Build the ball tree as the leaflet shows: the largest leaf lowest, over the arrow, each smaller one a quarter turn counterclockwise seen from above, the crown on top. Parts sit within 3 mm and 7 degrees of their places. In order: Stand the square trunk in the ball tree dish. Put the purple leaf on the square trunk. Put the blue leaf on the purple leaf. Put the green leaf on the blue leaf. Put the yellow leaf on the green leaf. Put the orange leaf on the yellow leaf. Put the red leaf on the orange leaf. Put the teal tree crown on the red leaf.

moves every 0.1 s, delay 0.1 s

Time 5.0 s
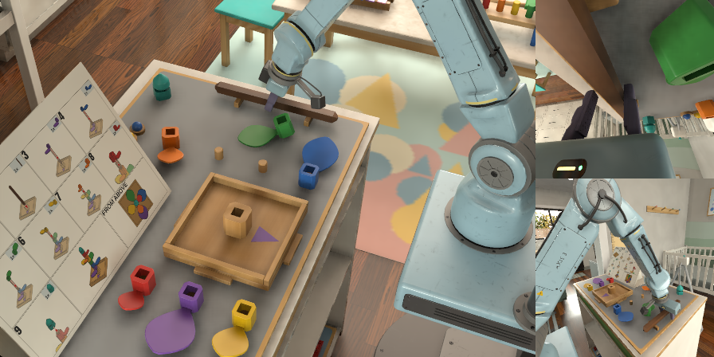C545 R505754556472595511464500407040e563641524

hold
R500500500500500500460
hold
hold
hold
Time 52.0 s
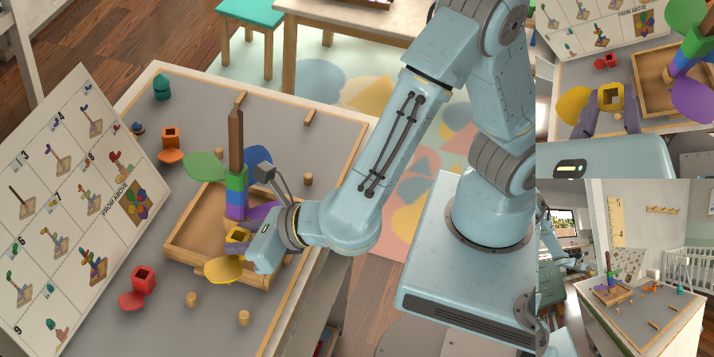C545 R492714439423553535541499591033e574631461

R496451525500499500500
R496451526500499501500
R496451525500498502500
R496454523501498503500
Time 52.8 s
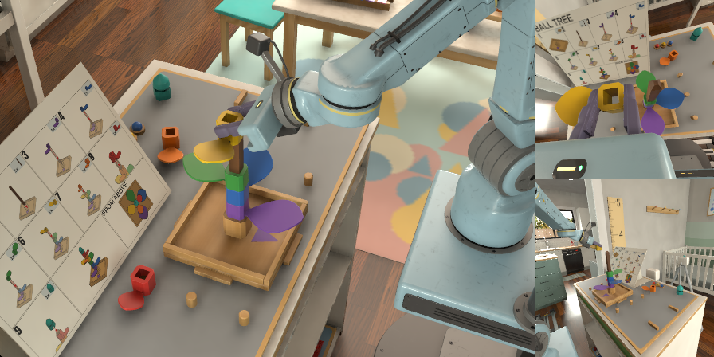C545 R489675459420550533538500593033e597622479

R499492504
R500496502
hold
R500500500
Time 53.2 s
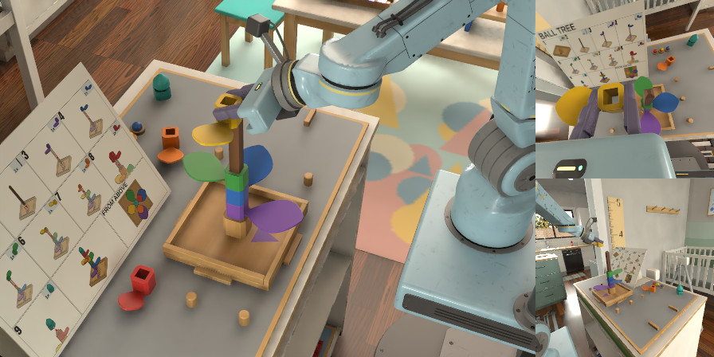C545 R489671461419549533538500593033e599622480

hold
hold
R501500506500499501500
R502500513
R503501520
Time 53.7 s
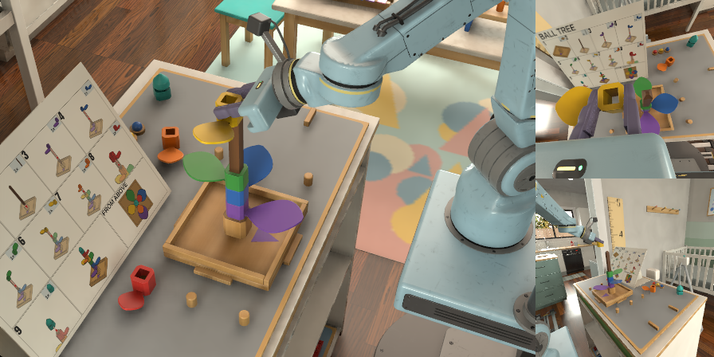C545 R489671463419548532537500593033e599622481

R503503523
R503506521501500501500
R503508518
R502509511
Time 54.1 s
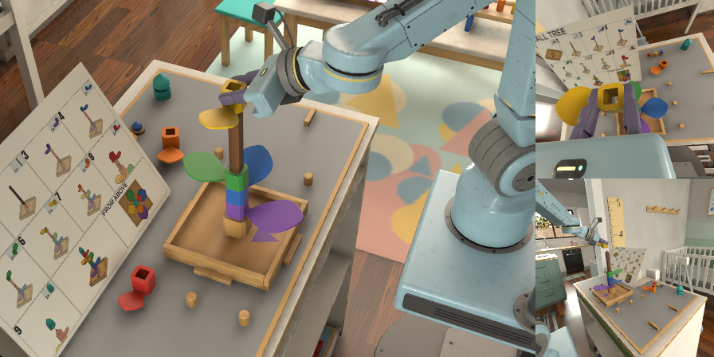C545 R490673472418547532537500593033e603621483

R501510506
R500510502
R500509501
R500509500
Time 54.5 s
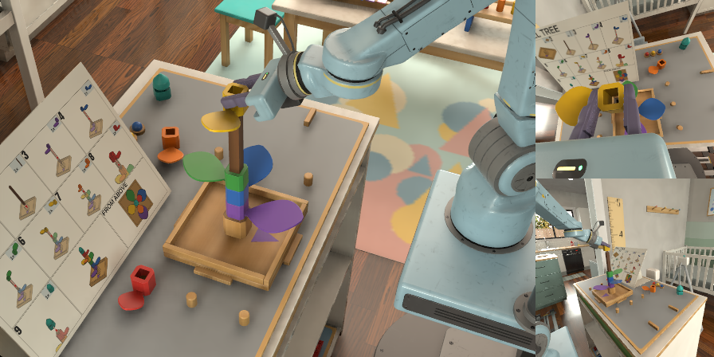C545 R490677475418547533537500593033e603621483

R500509500
R500512500
R500516501
R500524501
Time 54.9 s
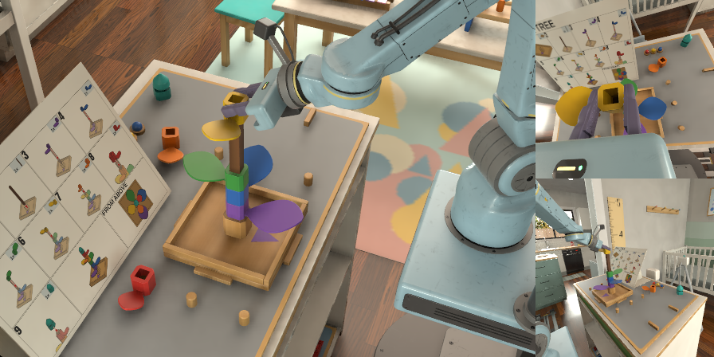C545 R491682475418547533537500593033e601621483

R500530501
R500533500
R500534500
R500533500
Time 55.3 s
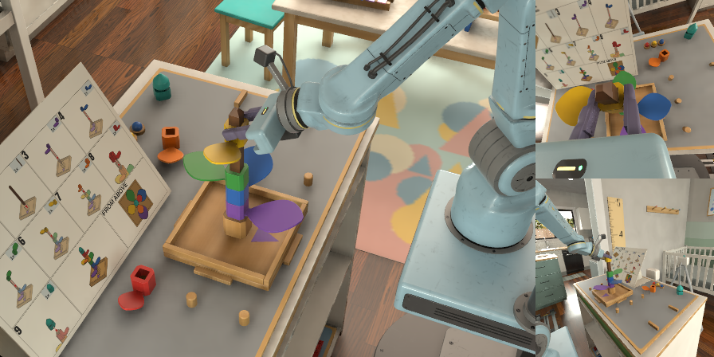C545 R490695475418547533537500593033e595622481

R501529500
R501523500
R500517500
R500511500
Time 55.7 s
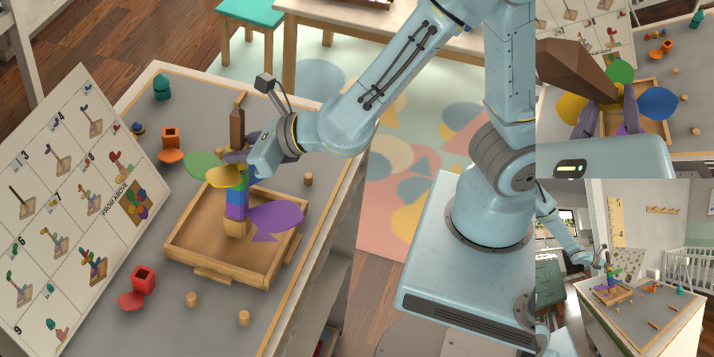C545 R490707475418547533537500593033e586624478

R500507500
R500503500
hold
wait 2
R499500500500500500516
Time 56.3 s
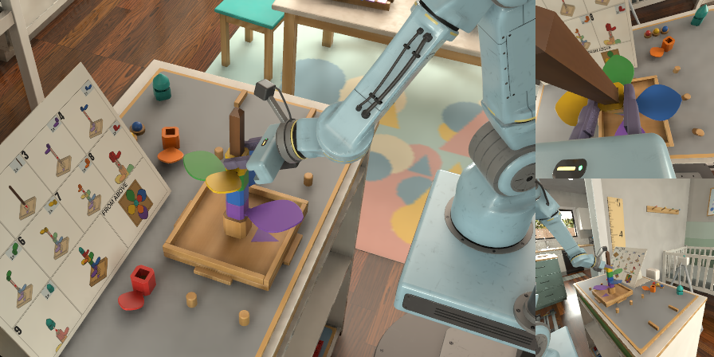C545 R490709475418547532537500593033e584625477

hold
hold
R500500500
R501499500
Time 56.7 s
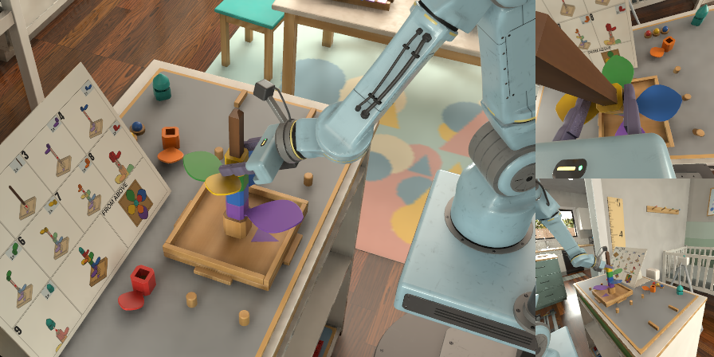C545 R490709475418547532537500593049e584625477

R506497499
R512494498
R517491496
R519489495
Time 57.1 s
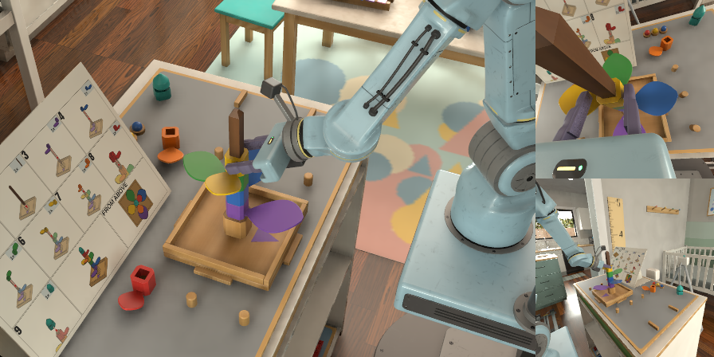C545 R494707474418547532537500593049e586624478

R523490497500501499500
R526492503501501497506
R528499519501502494500
R525507535500504492500
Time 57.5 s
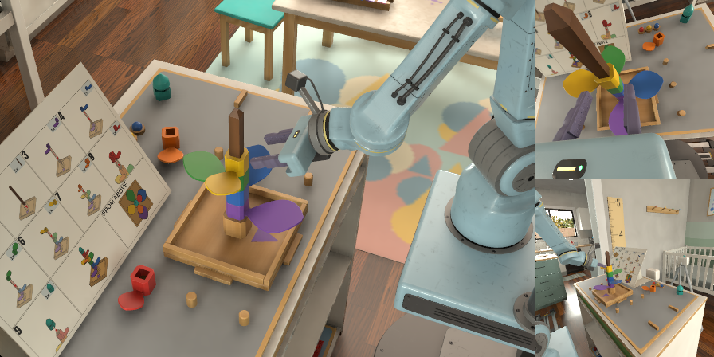C545 R504703475419549533538498593051e597622480

R515513546499507491500
R502516549498509491500
R486518547497511492500
R474517544496512494500
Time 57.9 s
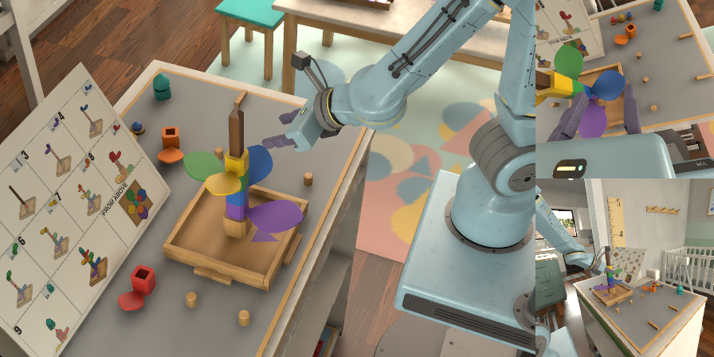C545 R509709494431560541547495588055e602621484

R466516539496512496500
R463515535497511498500
R459516531498509499500
R458518528498508500500e451517499
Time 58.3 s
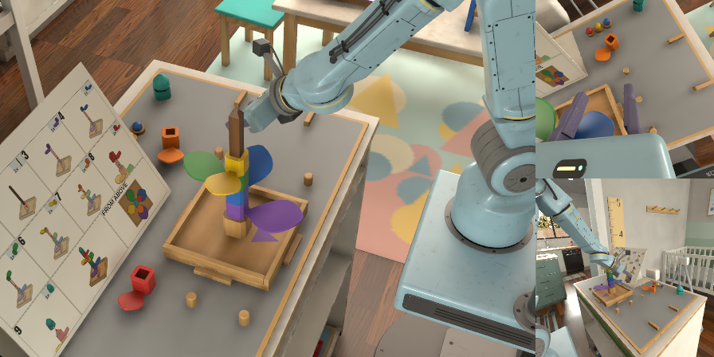C545 R494717511442566548561496579055e583625484

R458521526498507500500
R458524524498505500500
R461528522498503499500
R464530518497501498500
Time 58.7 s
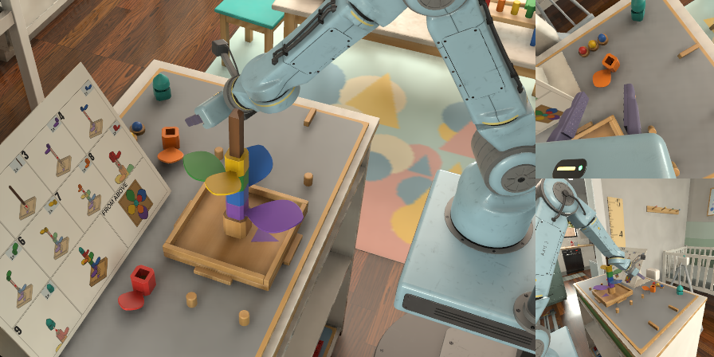C545 R476726523447568551569498573055e562633485

R471528513497498498500
R480524510497497499500
R487518506497497499500
R492512503498497499500
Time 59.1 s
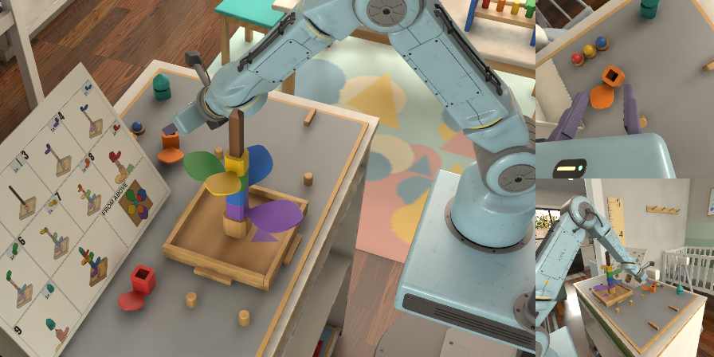C545 R465738529449572547567499574055e547643489

R497506501499498499500
R498503500
R499501500499499500500
hold
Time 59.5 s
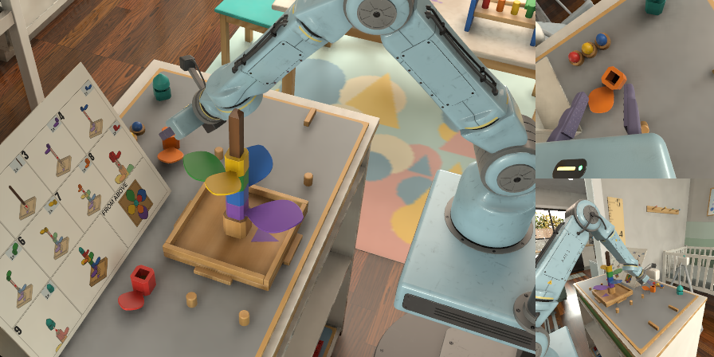C545 R463741530449573545565500576055e544646491

hold
hold
R498505503
R496511505
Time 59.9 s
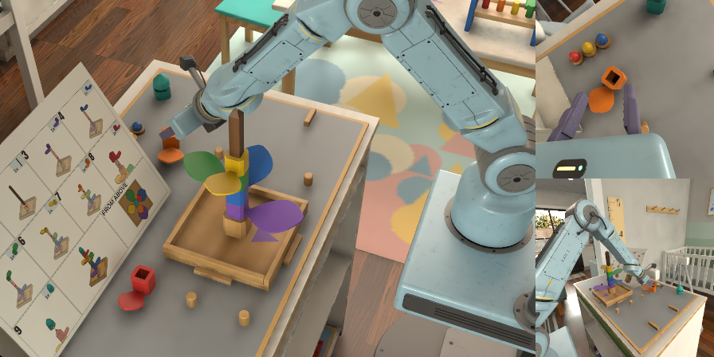C545 R463741530448573544565500576055e545646491

R493516508500500501500
R491518509
R492517508500500501500
R493515505
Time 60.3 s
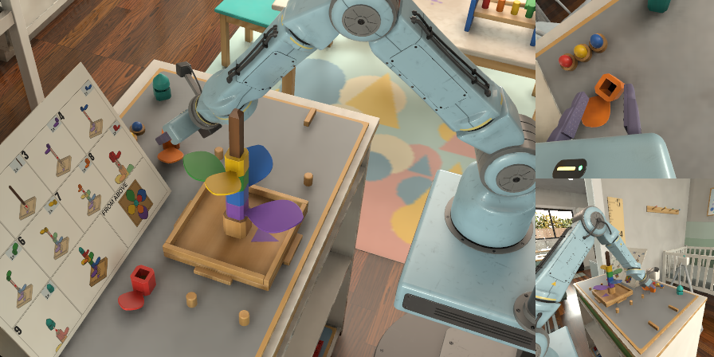C545 R460748533448573544565501576055e540650493

R494510503
R494508501
R496504500
R499502500
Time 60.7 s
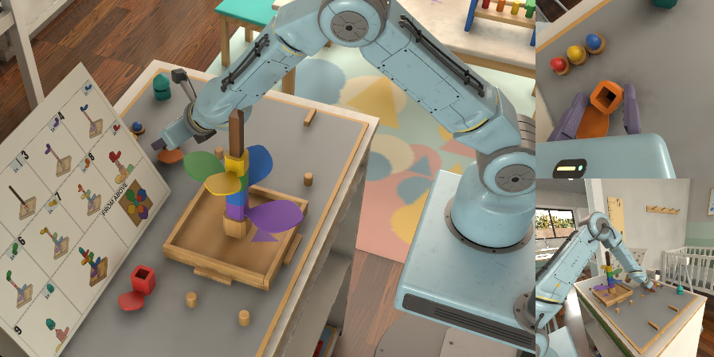C545 R457752534447573544565501576055e536654495

hold
R500500500500500500460
R500500500500500500460
R500500500500500500460
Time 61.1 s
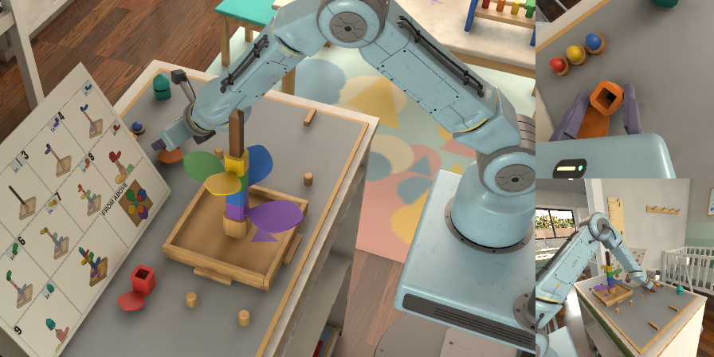C545 R457753534447572544565501576048e536655495

R500500500500500500460
R500500500500500500490
R500500500500500500490
R500500500500500500490
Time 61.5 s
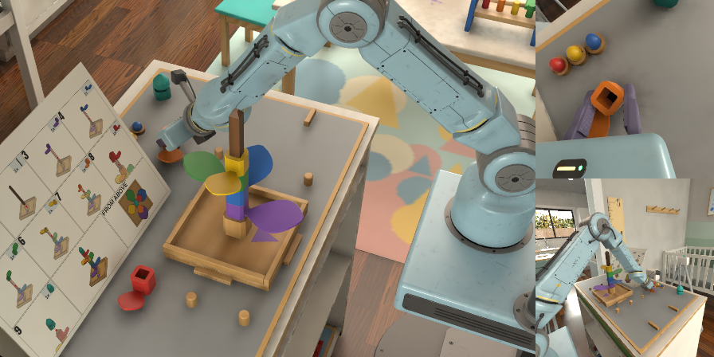C545 R457753534447572544565501576039e536655495

hold
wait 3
R500493500
R500486500
R500481500
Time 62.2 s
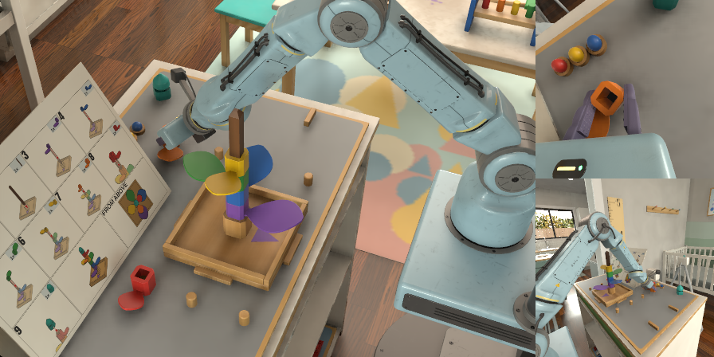C545 R457751534447572544565501576039e536654495

R500479499500499500500
R503474494499494500500
R506471489498488500500
R508470486498484500500
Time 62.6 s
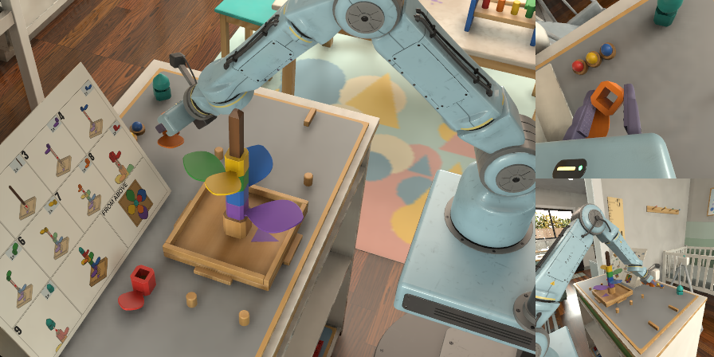C545 R458740533444573540560502580039e541649493

R510471484499482500500
R512470482499481501500
R514470481499481502500e533479512
R516470481499482502500e536480517
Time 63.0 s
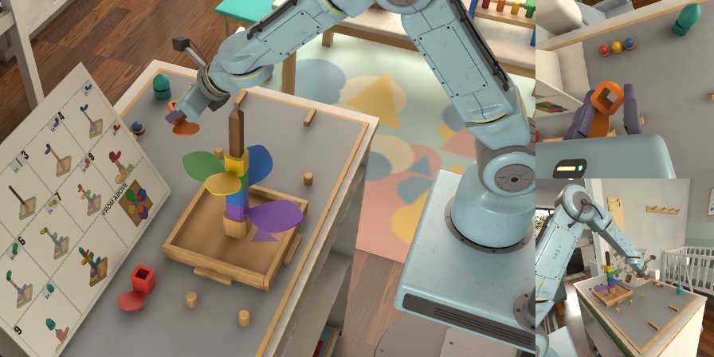C545 R463727525435572522536503593039e554639494

R517469480499482503500e535482512
R520467477499481503500e536482504
R522465477499481503500e537483497
R524464477499481503500e537485492
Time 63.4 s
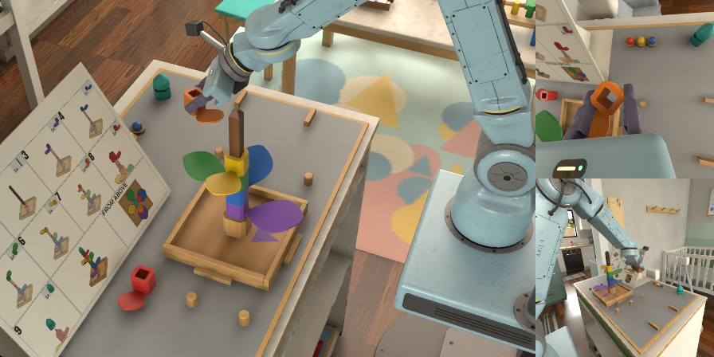C545 R471712516428569503508505600039e569630499

R526463476499482503500
R527461473499483503500
R527459472499484502500
R526460471499486501500
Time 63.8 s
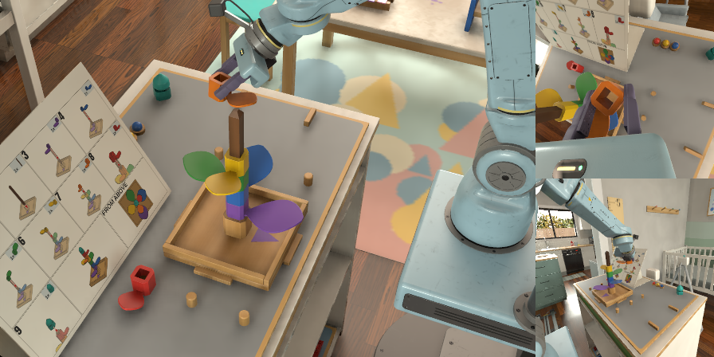C545 R482696504427566483481505598039e586624495

R525461469500487500500
R523465465501490497500
R519469463502493495500
R515477466504495495500
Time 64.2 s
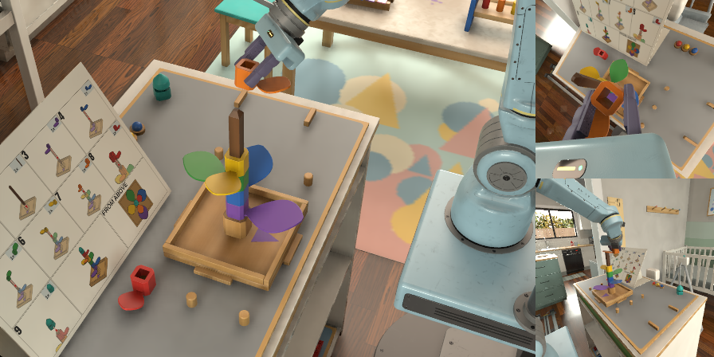C545 R493679490432567471465505593039e602621488

R510485474505497496500
R506492482504498497500
R504495488
R502498493501500499500
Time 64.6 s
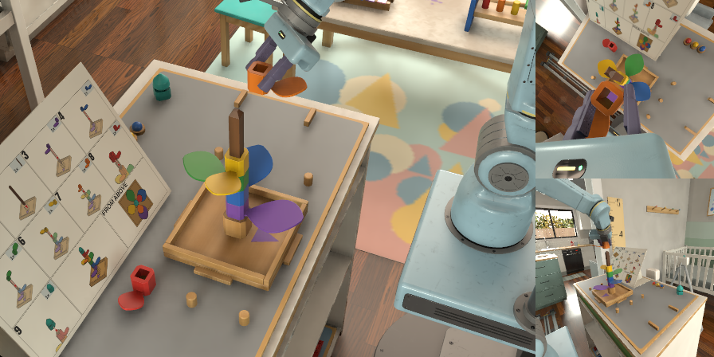C545 R497674480437573472461501592039e608621485

R501499496501500499500
hold
hold
hold
R494500497
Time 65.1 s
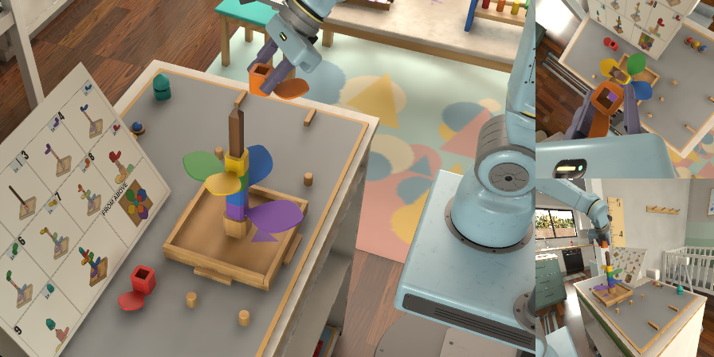C545 R498673478438573473461500592039e609621485

R488501493
R482503490500499500500
R480504489499499501500
R484508491
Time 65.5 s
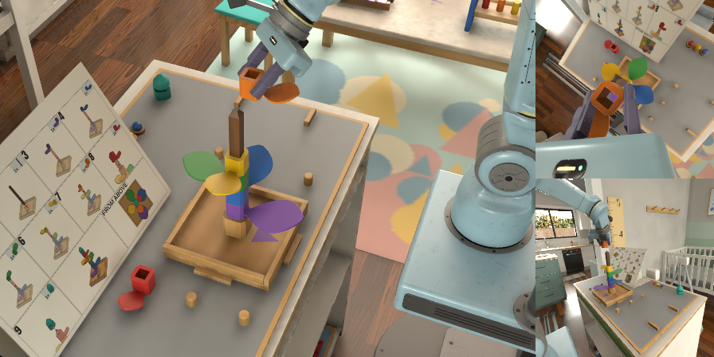C545 R493674475438573473460500592039e604621486

R489510494
R495511497
R498511499
R500509500
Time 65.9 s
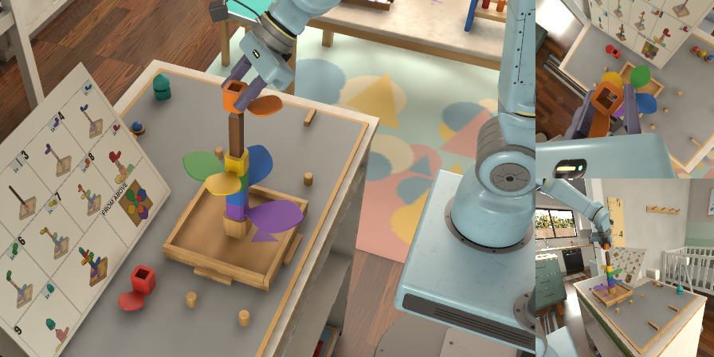C545 R487678473437573472460501592039e599622487

R500509500
R500511500
R500513500
R500519501
